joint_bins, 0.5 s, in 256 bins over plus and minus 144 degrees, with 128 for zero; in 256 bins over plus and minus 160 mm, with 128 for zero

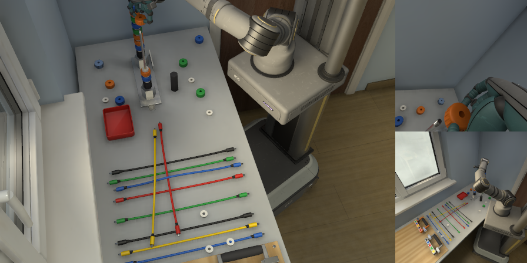R joints -35 58 -108 115 72 57 -13, 380 -300 366, 17 5 -99, 27 -96 0, 17, tips 14 18 91, 14 58 92, 5 38 52. Torso joints 575. Base. Camera 915 683 1344, -35 -45 -82, -79 61 0

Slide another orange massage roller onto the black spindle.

127 128 129 129 129 127 128 6 128 128 128 128 128 128 128 128 128 128 128 128 128
